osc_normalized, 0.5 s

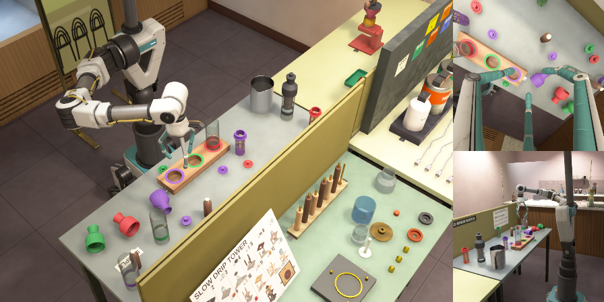R 579 -241 241, 0 0 -100, 11 -99 0, 71, tips 0 -42 200, 36 21 199, -36 21 199. Base. Camera 1546 -945 1546, -49 47 -73, 70 71 -1

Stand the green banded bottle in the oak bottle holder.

[0.289, -0.677, -0.045, 0.005, -0.002, -0.557, 0.18, 0.000, 0.000, 0.000, 0.000, 0.000, 0.000, 0.000, 0.000, 0.000, 0.000, 0.000, 0.000]
